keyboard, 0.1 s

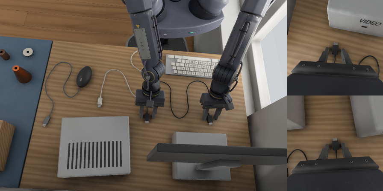R 87 895 258, -1 88 -47, -100 0 3, 40. L 354 896 256, 3 88 -46, -100 0 -7, 40. Camera 1691, 7 93 36, 100 -8 0

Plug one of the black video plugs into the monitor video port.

L> f1
